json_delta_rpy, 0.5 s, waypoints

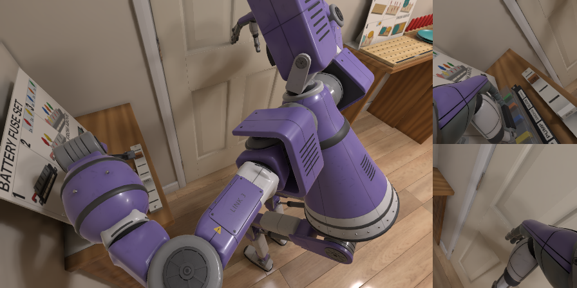R 436 -212 222, 0 0 -100, 100 0 0, 96, tips 15 -12 123, 21 106 124, 4 106 125, -13 107 122. L 445 451 81, 7 13 -99, -91 41 -1, 29, tips 15 -16 124, 14 -75 126, 6 -45 63, -10 -42 56. Base. Camera -11 514 588, 42 -51 -75, -77 -63 0

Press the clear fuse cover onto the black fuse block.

{"right": {"position": {"x": -0.1, "y": 0.1, "z": 0.0}}, "left": {"position": {"x": 0.3, "y": -0.9, "z": -14.6}, "grip": 0.15, "thumb": {"thumb_x": 0.8, "thumb_y": -23.0, "thumb_z": -4.0}, "index": {"index_x": 3.2, "index_y": 23.3, "index_z": -6.1}, "middle": {"middle_x": 0.0, "middle_y": 0.0, "middle_z": -0.1}, "ring": {"ring_x": 0.0, "ring_y": -1.0, "ring_z": 0.0}}, "base": {"forward": 0.0, "left": 0.1, "turn_left": 0.0}}
